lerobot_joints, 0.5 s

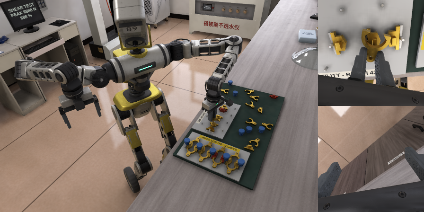R joints 12 115 13 117 -56 100 -149, 293 -362 298, 0 0 -100, 0 100 0, 110. L joints 99 57 -109 121 -92 77 72, 374 222 64, 1 0 -100, 16 -99 0, 15. Torso joints 362. Base. Camera 1043 -392 881, -70 34 -63, 49 87 -8
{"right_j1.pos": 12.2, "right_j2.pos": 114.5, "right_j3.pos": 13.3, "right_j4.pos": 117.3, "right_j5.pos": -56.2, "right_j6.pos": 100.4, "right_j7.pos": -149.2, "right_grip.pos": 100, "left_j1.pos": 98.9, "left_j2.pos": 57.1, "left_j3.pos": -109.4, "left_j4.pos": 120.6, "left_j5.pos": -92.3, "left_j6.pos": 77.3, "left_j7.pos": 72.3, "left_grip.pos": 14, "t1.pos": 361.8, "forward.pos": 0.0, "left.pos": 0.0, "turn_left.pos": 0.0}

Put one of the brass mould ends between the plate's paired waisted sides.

{"right_j1.pos": 12.2, "right_j2.pos": 114.6, "right_j3.pos": 13.5, "right_j4.pos": 117.2, "right_j5.pos": -56.1, "right_j6.pos": 100.4, "right_j7.pos": -149.3, "right_grip.pos": 100, "left_j1.pos": 97.2, "left_j2.pos": 51.1, "left_j3.pos": -109.6, "left_j4.pos": 124.3, "left_j5.pos": -94.3, "left_j6.pos": 76.1, "left_j7.pos": 101.0, "left_grip.pos": 0, "t1.pos": 359.8, "forward.pos": 0.0, "left.pos": 0.0, "turn_left.pos": 0.0}
